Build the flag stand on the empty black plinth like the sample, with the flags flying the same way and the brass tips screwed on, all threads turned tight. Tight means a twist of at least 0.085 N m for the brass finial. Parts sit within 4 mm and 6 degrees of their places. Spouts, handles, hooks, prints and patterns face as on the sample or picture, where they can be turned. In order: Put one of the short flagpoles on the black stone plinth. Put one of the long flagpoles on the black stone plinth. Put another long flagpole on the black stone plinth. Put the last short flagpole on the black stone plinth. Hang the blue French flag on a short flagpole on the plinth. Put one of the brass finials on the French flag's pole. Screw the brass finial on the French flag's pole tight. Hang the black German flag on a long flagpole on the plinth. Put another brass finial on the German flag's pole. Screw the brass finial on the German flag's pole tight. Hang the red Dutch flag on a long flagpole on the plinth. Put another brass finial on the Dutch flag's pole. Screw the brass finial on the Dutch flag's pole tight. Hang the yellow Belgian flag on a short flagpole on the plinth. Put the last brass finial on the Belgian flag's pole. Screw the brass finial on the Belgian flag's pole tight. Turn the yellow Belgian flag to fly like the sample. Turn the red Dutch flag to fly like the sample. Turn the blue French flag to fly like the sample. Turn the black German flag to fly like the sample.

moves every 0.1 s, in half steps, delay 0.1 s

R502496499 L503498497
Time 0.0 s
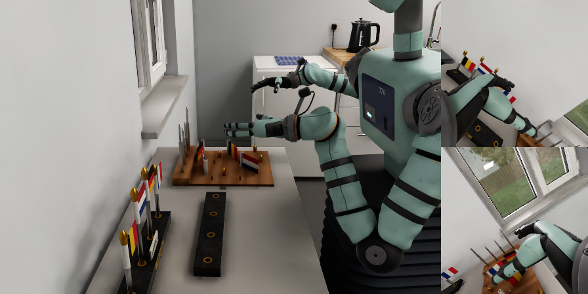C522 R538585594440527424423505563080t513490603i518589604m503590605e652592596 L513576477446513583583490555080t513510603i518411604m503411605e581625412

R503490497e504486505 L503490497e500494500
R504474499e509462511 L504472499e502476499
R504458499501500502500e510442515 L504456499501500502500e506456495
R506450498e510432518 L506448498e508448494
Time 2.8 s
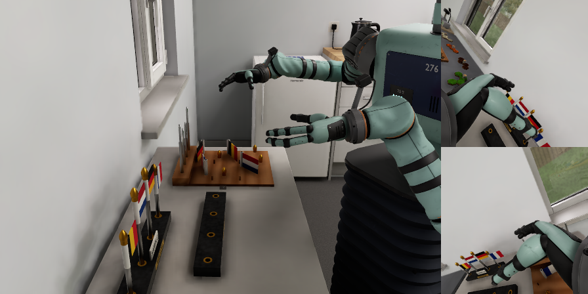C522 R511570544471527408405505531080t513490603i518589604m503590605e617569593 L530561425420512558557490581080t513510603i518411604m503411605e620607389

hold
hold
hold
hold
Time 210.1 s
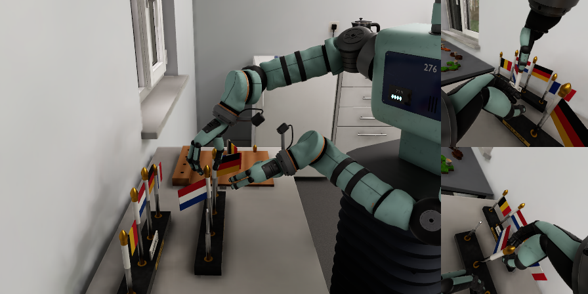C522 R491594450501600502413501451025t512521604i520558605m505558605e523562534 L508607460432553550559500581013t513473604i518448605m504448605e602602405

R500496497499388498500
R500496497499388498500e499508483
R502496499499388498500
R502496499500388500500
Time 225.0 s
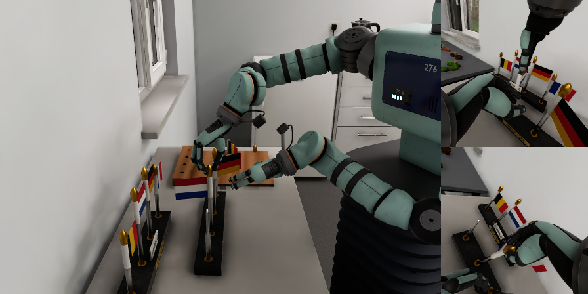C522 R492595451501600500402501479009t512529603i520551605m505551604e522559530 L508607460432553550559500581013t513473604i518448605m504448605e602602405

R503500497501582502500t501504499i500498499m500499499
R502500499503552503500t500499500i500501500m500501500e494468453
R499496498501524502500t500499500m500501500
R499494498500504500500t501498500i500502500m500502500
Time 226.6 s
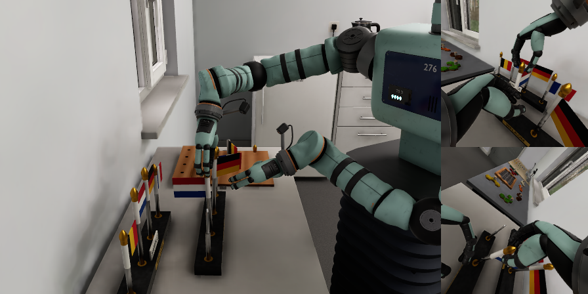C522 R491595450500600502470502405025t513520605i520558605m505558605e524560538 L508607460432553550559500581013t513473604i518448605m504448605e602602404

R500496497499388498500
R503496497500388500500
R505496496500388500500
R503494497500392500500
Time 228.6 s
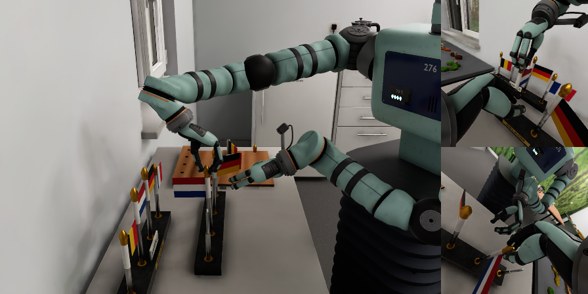C522 R490595450500600501598500480011t513527605i520552605m505551605e524548495 L508607460432553550559500581013t513473604i518448605m504448605e602602405

R504500502498514501500t502520493i498491497m500490496
R508500504498532501500m499490495
R511500507500556500500t502520492m499489495
R511502507500582500500t502522490i498489496m499488494
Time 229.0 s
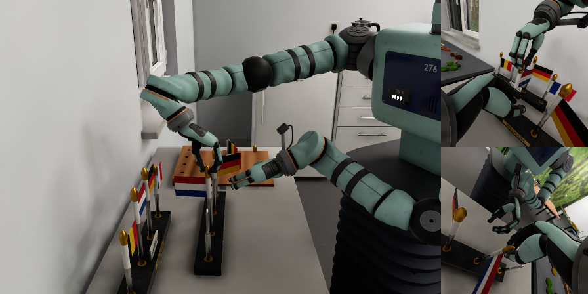C522 R491595450500600501594501467008t513530604i520552605m505551606e522551502 L508607460432553550559500581013t513473604i518448605m504448605e602602405

R509502505500600500500t503524489i498488495m500487494
R507502505498608501500t503525488i498487495m500486493
R504502502498610501500
R503502500498612501500
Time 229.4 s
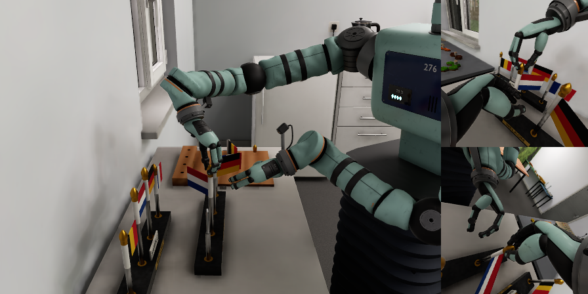C522 R492595451499600502550502413008t513530604i520552605m506551605e522559526 L508607460432553550559500581013t513473604i518448605m504448605e602602405

R504502499498610501500
R504502499498610501500e508498540
R504502499498610501500
R503502497498610501500
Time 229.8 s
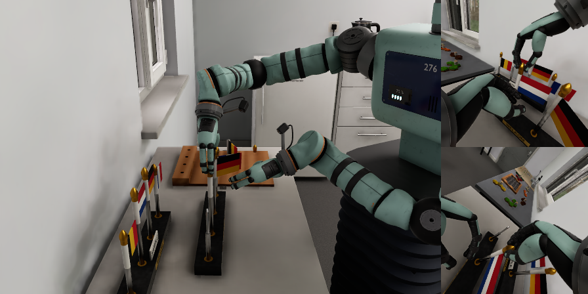C522 R492595451500600502469502405008t513530604i520552605m506551605e524559541 L508607460432553550559500581013t513473604i518448605m504448605e602602404

R502502499498610501500
R502502499498610501500
R502502499501610502500
R503502497501612502500
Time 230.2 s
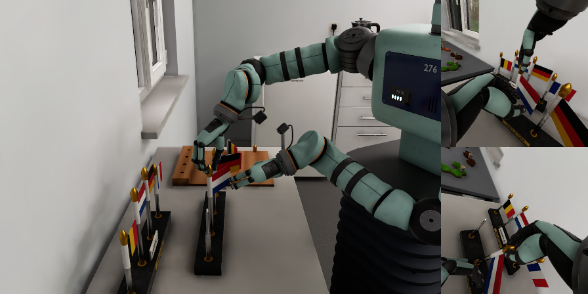C522 R492595451501600500409501459008t513530604i520552605m506551605e522557535 L508607460432553550559500581013t513473604i518448605m504448605e602602405

R503502497501606502500
R502502499503582503500
R502502499503554503500
R503502500501526502500
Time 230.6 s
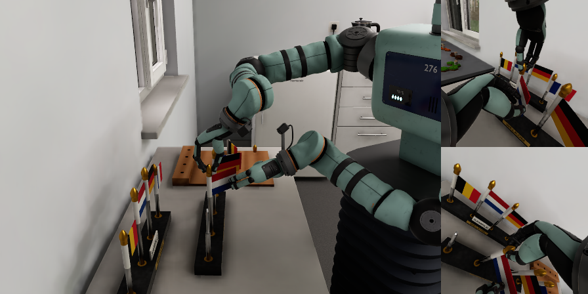C522 R492595451500600500405500532008t510531604i520551605m507552605e520553518 L508607460432553550559500581013t513474605i518448605m504448605e602602405

Rt508525489i498489496m497484492
R503502500502502499500
hold
Rt510524489m503488494
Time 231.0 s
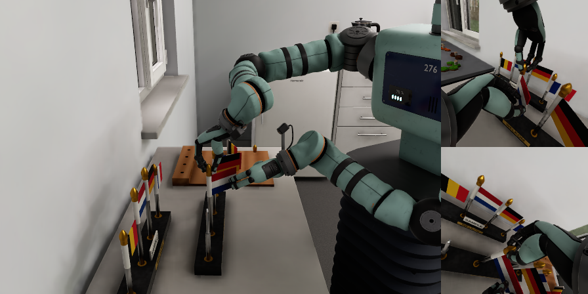C522 R492595451499600501409499542007t509531604i520550605m503551605e520551515 L508607460432553550559500581013t513474605i518448605m504448605e602602405

R503500500i497487495m504491496
hold
Rt507522490i496484494m501490495
hold
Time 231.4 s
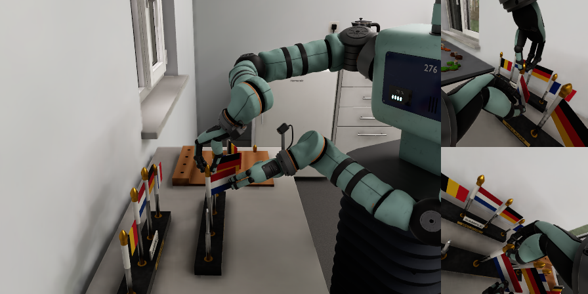C522 R492595451500600501410499543005t512533604i521553606m504548605e520551515 L508607460432553550559500581012t513473604i518448605m504448605e602602405

R503500500500500500500t503511496i498491498m500494498
R506496500500498500500t499500500i500499500m499500500
R506496500500496500500t499499500i500501500m500501500
R503496500500496500500t500499500i499502500m500501500
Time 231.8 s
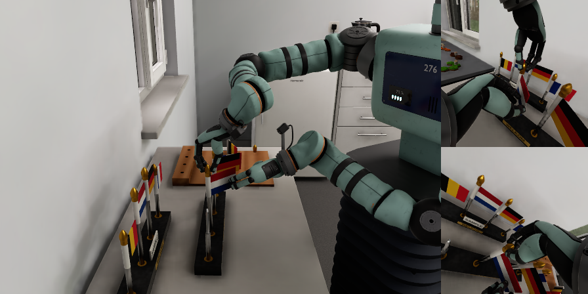C522 R492595451500600501409499542006t513532604i522554606m505549605e520551516 L508607460432553550559500581012t513473604i518448605m504448605e602602405

R504496502500488500500t500499499i499502499m500502499
R511496504500472500500t500498499i500502499m500503499
R511496504500454500500t500490500i499507499m500508499
R507496502500436500500m501508501
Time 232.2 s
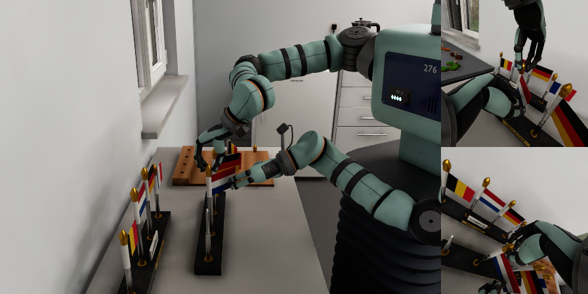C522 R493595452500600501405500531012t512530603i521557605m504552605e520553519 L508607460432553550559500581013t513474605i518448605m504448605e602602405

R504496502500426500500i499502500m501505501
R501496502502424499500i499498501
R501498502502422499500i500496500
R503498500499422498500
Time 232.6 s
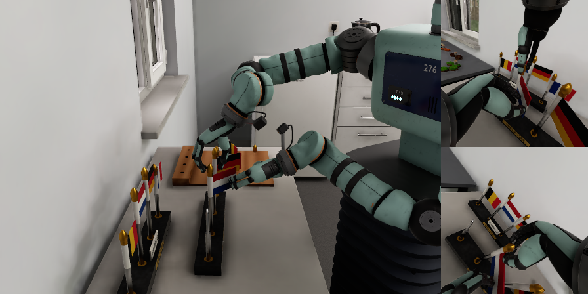C522 R494595452500600501401500486026t512521604i520562605m505559605e522558531 L508607460432553550559500581013t513474605i518448605m504448605e602602405

R503496497499426498500
R502496499500434500500
R503498500500454500500
R503498500500478500500
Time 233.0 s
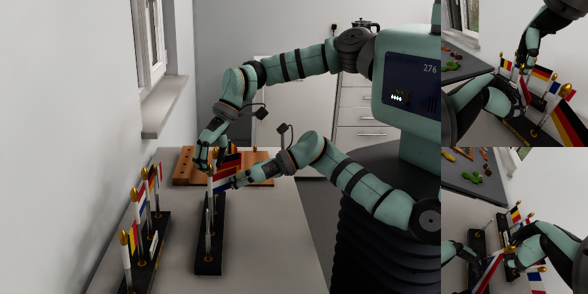C522 R494595452500600501428501430025t512520604i520558605m505559605e524559540 L508607460432553550559500581013t513474605i518448605m504448605e602602405

hold
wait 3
R502496499
hold
R503498497
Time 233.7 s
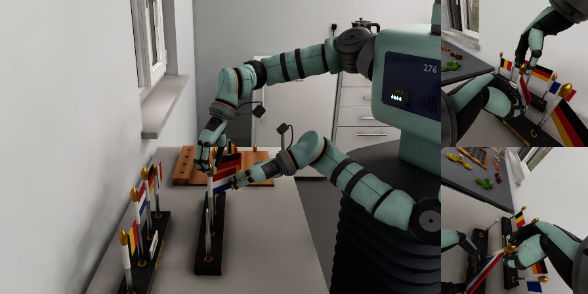C522 R494595452500600501435501424025t512520604i520558605m505559605e524559542 L508607460432553550559500581013t513474605i518448605m504448605e602602405

R503498497
hold
hold
R497496497499500498500t501503500i500496500m500495500
R495494497497500500500
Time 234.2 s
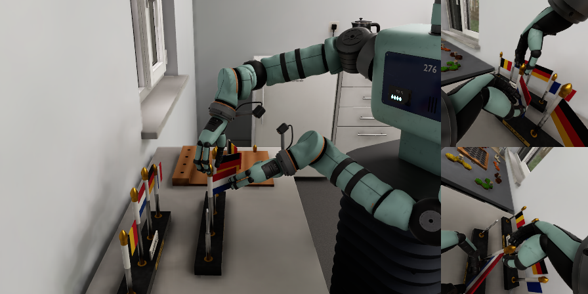C522 R494595452500600501435501424025t512520604i520558605m505559605e524560541 L508607460432553550559500581013t513474605i518448605m504448605e602602405

R497494497i500496501m500495500
R502496499500502500500t500503501i500496501m500495500
Ri500495500m500495500
R503498497500502500500t500503501i500493500m500495500
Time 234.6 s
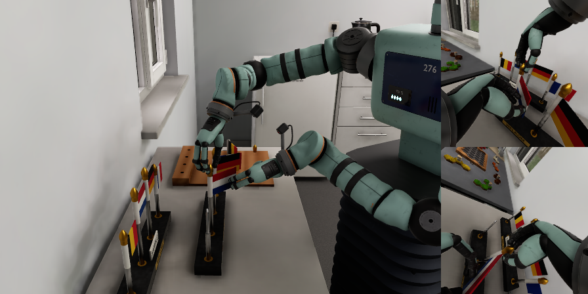C522 R492594452500600500435500424017t513524604i520554606m505553605e524560541 L508607460432553550559500581013t513474605i518448605m504448605e602602405

R503498497500504500500t500505500i500493500m500499500
Rt500501500i499493500
R503500500500506500500t500508498i499496498m500496498 Lt500499500
R503502500500512500500t502517494i498492496m500491496
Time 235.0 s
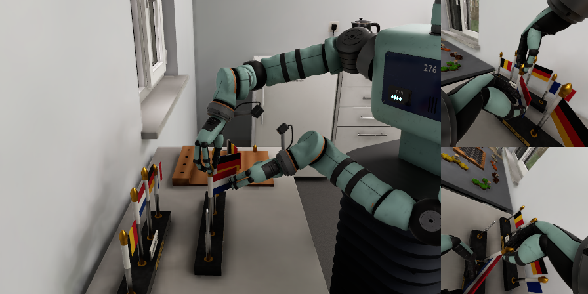C522 R492594451500600500433500426011t513525605i521549607m505550606e524560541 L508607460432553550559500581013t513474605i518448605m504448605e602602405

R502502499500530500500t503526489i497489494m499488494
R502500499500548500500t504528488i497487494m499488494
R503500497501560502500m499487494
R502500496501564502500
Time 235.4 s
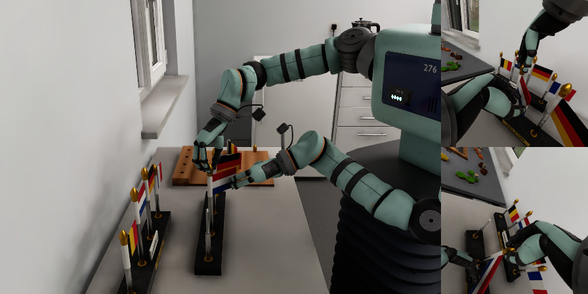C522 R492595452501600499419500442007t511528604i521547605m505549605e524560538 L508607460432553550559500581013t513474605i518448605m504448605e602602405

R502500496500556500500t507526488m498486493
R503500497500544500500
R503500500501526502500t511525489i496491496
hold
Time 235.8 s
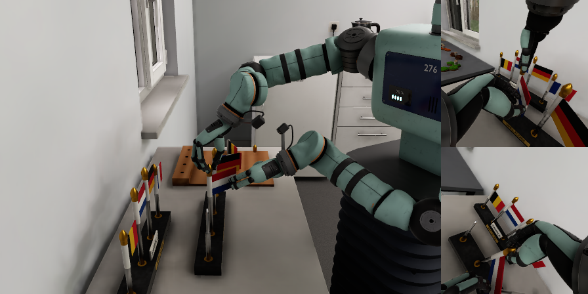C522 R492595451500600499403500476006t507529604i521544604m505550606e522559531 L508607460432553550559500581012t513473605i518448605m504448605e602602405

hold
Rt513524489i497489495m502485492 Lt500501500
Rt510519493i498492496m502488494 L503498497
R504498499500494500500t503507498i499497499m499496498 L512498493
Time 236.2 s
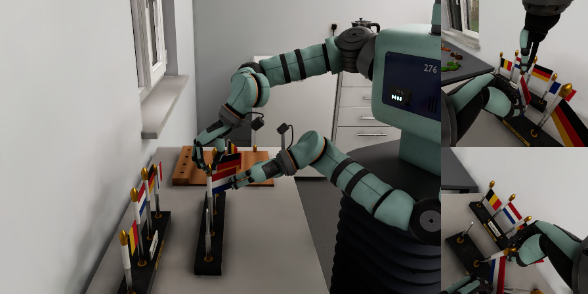C522 R492595451500600500401500483006t507529603i521546605m505550605e522559530 L508607460432553550559500581012t512473604i518448605m504448605e602602405

R504496499500488500500t498500500i499500500m495499500 L521496485
R504496502500486500500t499499500i499501500m497500500 L524496482
R504496502500488500500t499499500i499501500m499502500 L523498484
R507494502500492500500t500499500i499502500m499503500 L516496491
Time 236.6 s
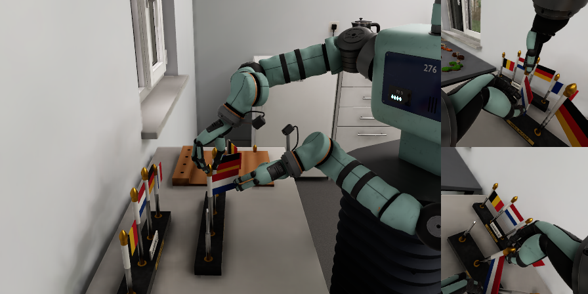C522 R492595451500600500403500476009t507527604i521547605m503551606e522559532 L512607457432553550559500581013t512474604i518448605m504448605e605604402

R507494502t501495500i500507500m500506500
Rt504489500i501514499m501511499
R503492500t505492501i500512500m502508500
R503478500t504495500i499507500m502504500
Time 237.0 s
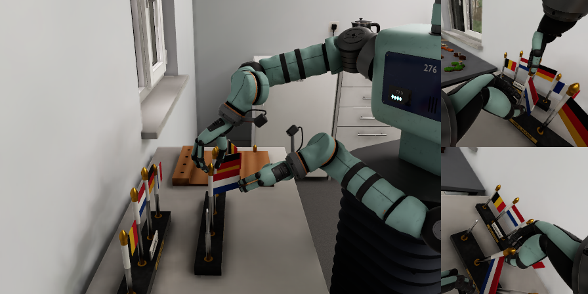C522 R493595452500600500404500473021t508522604i521555605m503558606e522559533 L513607456432553550559500581013t512474604i518448605m504448605e606605401

R503464500m502500500
R503460497
R503462497t501500500
R503476500
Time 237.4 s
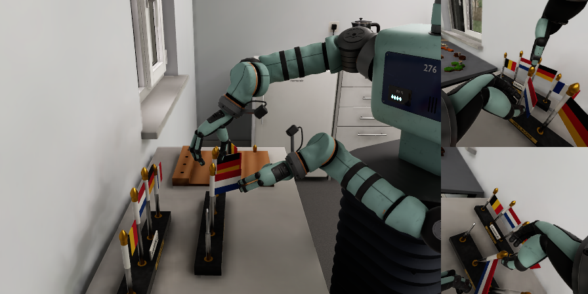C522 R493589452500600500404500473031t512518604i520561605m505561605e521556533 L513607456432553550559500581013t512474604i518448605m504448605e606605401

R503490500
hold
hold
Re505522493
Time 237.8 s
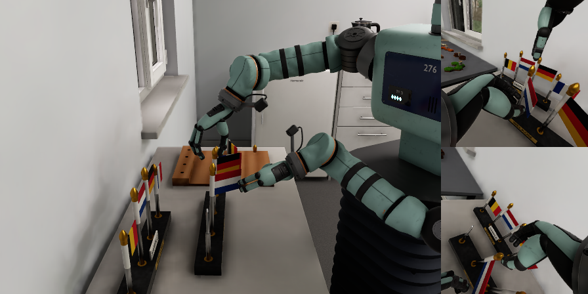C522 R493586452500600500404500473031t512518604i520561605m505561605e521554532 L513607456432553550559500581013t512474604i518448605m504448605e606605401

R503496497e513554484
Re519572476 L502498499
Re524576469
Re529576463
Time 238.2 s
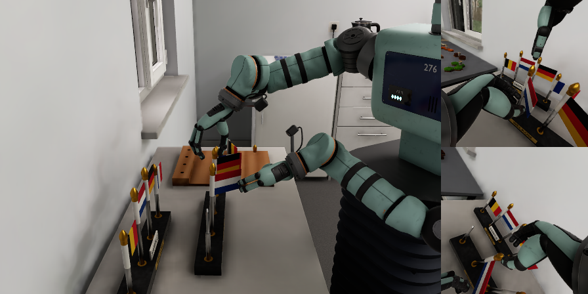C522 R493586452500600500404500473031t512518604i520561605m505561605e523563530 L513608456432553550559500581013t512474604i518448605m504448605e606604401

R503498500e529562466
Re515530480
hold
hold
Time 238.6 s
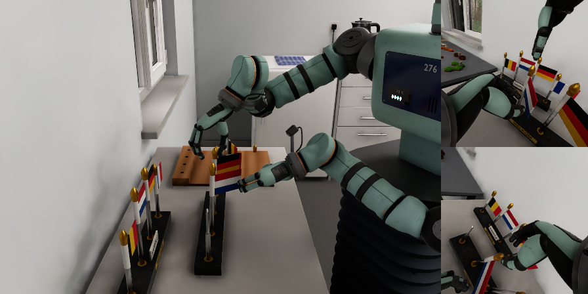C522 R493586452500600500404500473031t512518604i520561605m505561605e529576524 L513608456432553550559500581013t512474604i518448605m504448605e606604401

R503496500500500500500
Rm500499500
R498494504500506500500t500502500 L508492491e500496484
R490486513497516500500t501507499i500497500m500496499 L516486476500502500500
R483478530494530500500t500502500i500499500m500499500 L526484457500506500500
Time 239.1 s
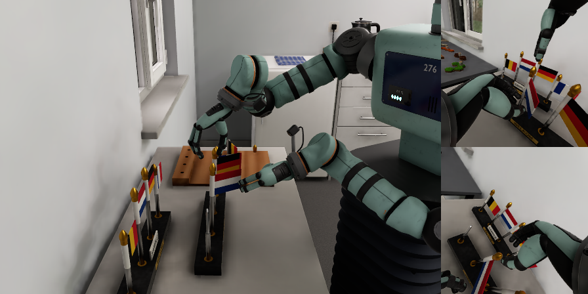C522 R492585453500600499403500476030t513519604i520561605m505560605e528575524 L514607455432553550559500581013t512474604i518448605m504448605e606604400

R476472549492542499500t500499500 L535480439500508500500
R471470571487548500500 L540480433499508498500e534492425
R472474594484550500500m500501500 L542486431499508498500e537484419
R478482610486550502500e507480586 L542490431497508500500e544480422
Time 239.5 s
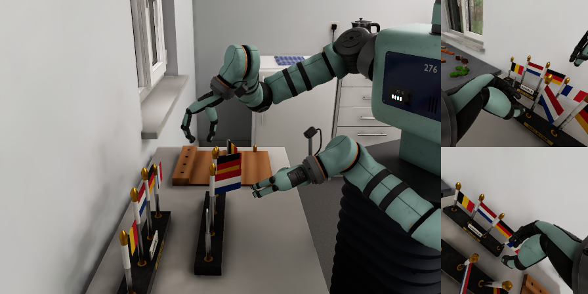C522 R486580466499600490400500509028t513519604i520560605m505559605e528573529 L522603441435554554564500577013t512474605i518448605m504448605e613604387

R485490619485550504500e514472601 L543492430497510500500e549476422
R495496619485550507500e524482597 L542496428499510498500e554470421
R501502614486548509500e534490587 L542502428499508498500e555462425
R506508610488548507500e540492582 L542506428499508498500e559456430
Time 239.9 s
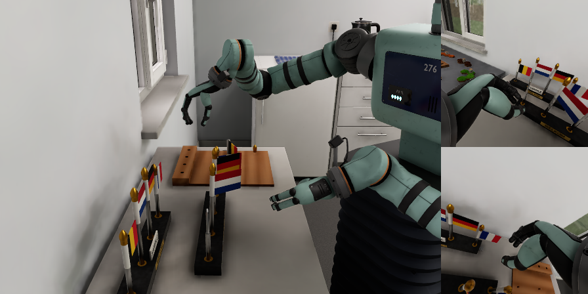C522 R483579491490597480411500545029t513519604i520560605m505560605e531569550 L531603426440555557569500572013t512474605i518448605m504448605e624599370

R509512610488550507500e546494576 L540510430499508498500e563452435
R511518613488550510500e553496576 L540514430499508498500e563450442
R514522616489550512500e560496572 L540518433499508498500e561448449
R519526612492550512500e561498564 L535520445499508498500e552454462
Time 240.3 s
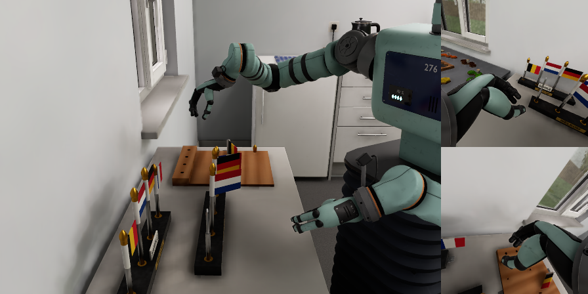C522 R484582516474594477434501575029t513519604i520560605m505560605e542568568 L540606410444557561574500568013t512474605i518448605m504448605e638588355

R519530604493548514500e565542534 L525516458e536468478
R522534601494548515500e573608491 L515510474500502500500
R525540604494552515500e580624467
R529546603497552515500e580604464
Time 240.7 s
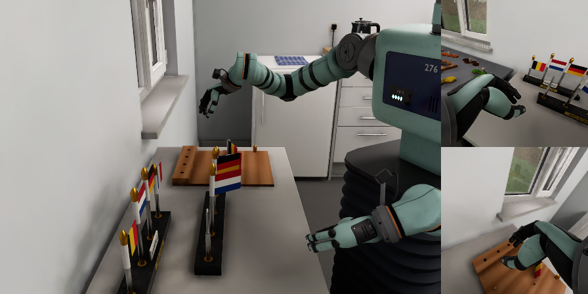C522 R487589539457589483465501594029t513519604i520560605m505560605e557578576 L545609403446557562576500565013t512474605i518448605m504448605e647581350

R532550601500550516500e578582466
R537554597503550516500e576570463
R540560589503552516500e572560458
R543566582503552516500e566554455
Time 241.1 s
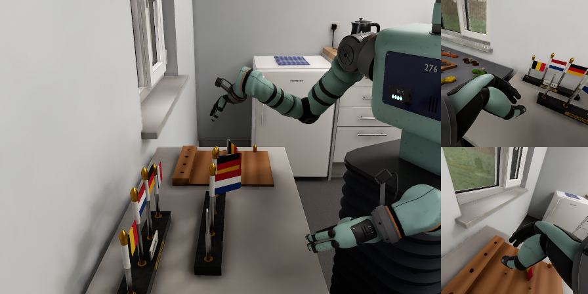C522 R494600562443582501502501600029t513519604i520560605m505560605e575597569 L545609403446557562576500565013t512474605i518448605m504448605e647581350

R545570575506552516500e560548450
R547574565507550515500e552544443
R547576552507546515500e544538437
R541566539506536510500e534530440
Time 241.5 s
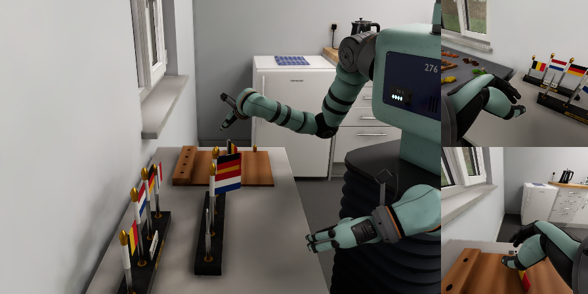C522 R503616578439575526539501592029t513519604i520560605m505560605e588607559 L545609403446557562576500565013t512474605i518448605m504448605e647581350

R531548524505526506500e520520452
R517528511503514503500e508512470
R508510504501506502500
hold
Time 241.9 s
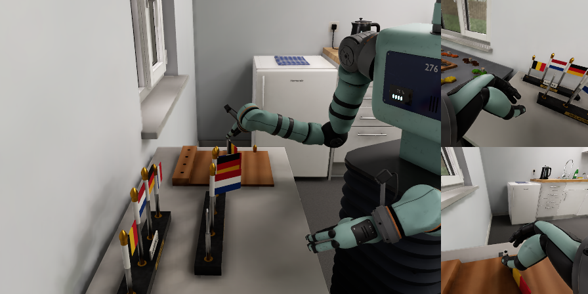C522 R508625583440571537554501584029t513519604i520560605m505560605e593612549 L545609403446557562576500565013t512474605i518448605m504448605e647581350

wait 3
R500498500
R498498501
hold
hold
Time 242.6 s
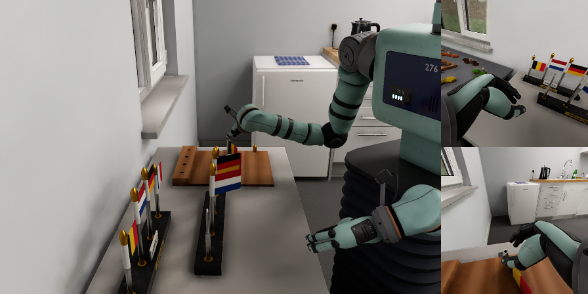C522 R508625583441571538554500584029t513519604i520560605m505560605e593612548 L545609403446557562576500565013t512474605i518448605m504448605e647581350

R501498502
R500508506e500502494
R497518513e501504489
R496524514e500504487
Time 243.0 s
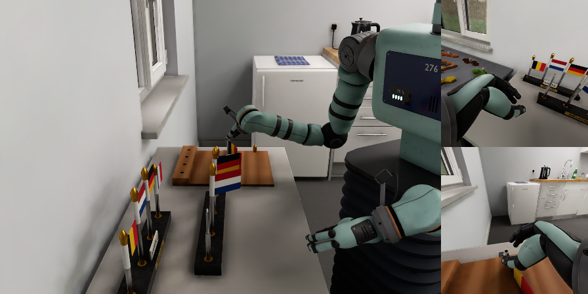C522 R507626584441571538554500584029t513519604i520560605m505560605e593612548 L545609403446557562576500565013t512474605i518448605m504448605e647581350

R496524514t500502500i500498500m500497500e500504487
R497522513t500504500i500496500m500495500e501504492
R499518511i500496500m500495500e500502494
R501510507t500503500i500496500m500495500e500500497
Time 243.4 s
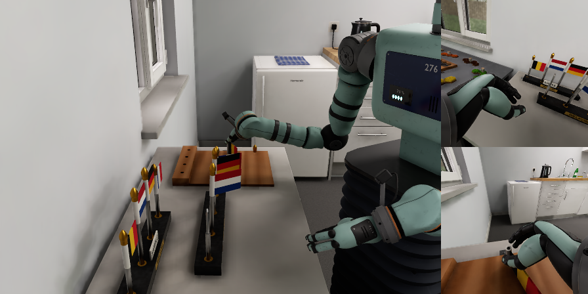C522 R506632587441571538554500584023t513521604i520558605m505557605e592613546 L545609403446557562576500565013t512474605i518448605m504448605e647581350

Rt500503500i500496500m500495500
Rt500503500i500496500m500495500
Rt500503500i500496500m500495500
R500496500t500503500i500496500m500495500
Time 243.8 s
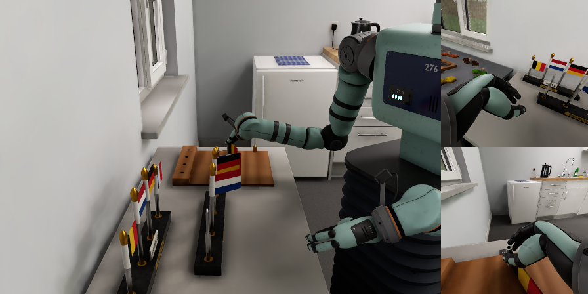C522 R506633588441571538554500584015t513525604i520553605m505551605e592613545 L545609403446557562576500565013t512474605i518448605m504448605e647581350

Rt500503500i500496500m500495500
Rt500503500i500495500m500495500
Rt500499500i500495500m500500499
Ri500495500m500500499
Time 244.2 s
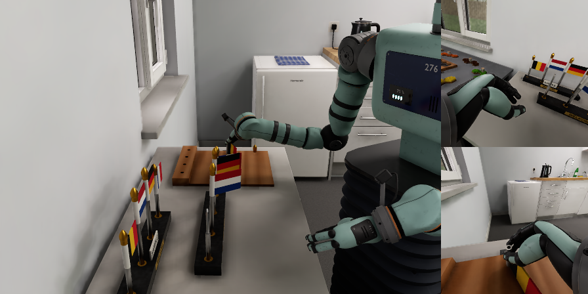C522 R506633588441571538554500584008t513526604i520548605m505546606e592613545 L545609403446557562576500565013t512474605i518448605m504448605e647581350

Rt500501500i500498500m500498499
Rt500508498i499499499m500495499
Rt501513497i499497498m500494498
R501494502t501514496i499496498m499494498
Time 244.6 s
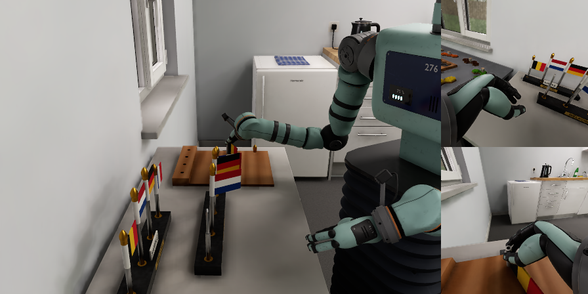C522 R506633588441571538554500584007t513526604i520546605m506545605e592613545 L545609403446557562576500565013t512474605i518448605m504448605e647581350

R501478502i499494498e497504487
R502460499500498500500t501511497m499494497e491506476
R495446491501496502500
R488434479501492502500m500493496
